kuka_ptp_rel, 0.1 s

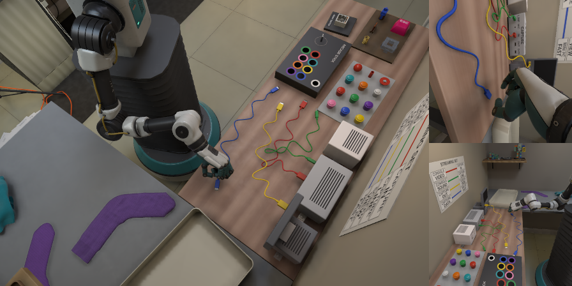R joints -6 24 116 -14 -67 -5, 420 -430 41, 6 -64 -77, 100 8 1, 14, tips 17 26 106, 18 67 108, 7 44 74, -10 40 66, -22 39 60. Torso joints 309. Base. Camera 565 -708 1012, -17 39 -91, 97 22 -9

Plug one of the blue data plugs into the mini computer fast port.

PTP_REL {A1 -0.32, A2 0.10, A3 -1.02, A4 -0.17, A5 1.23, A6 0.52}
GRIP(14.3)
